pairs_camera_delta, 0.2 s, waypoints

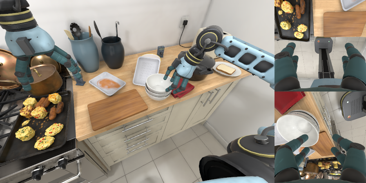R 149 -33 512, -34 59 73, -3 77 -64, 55, tips 19 -35 131, 19 36 131, -19 36 131, -19 -36 131. L -248 -44 338, 0 70 71, 91 -29 29, 112, tips 19 66 131, 19 -66 131, -19 -66 131, -19 66 131. Camera 517, 0 -70 -71

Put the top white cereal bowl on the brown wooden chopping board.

R: position x=-14 y=+4 z=+2 rotation rx=+10.3 ry=+10.0 rz=-14.6 grip=+1 thumb thumb_x=+0 thumb_y=+0 thumb_z=+0 index index_x=+0 index_y=+0 index_z=+0 middle middle_x=+0 middle_y=+0 middle_z=+0 ring ring_x=+0 ring_y=+0 ring_z=+0 | L: position x=+0 y=+0 z=+0 rotation rx=+0.1 ry=+0.0 rz=+0.0
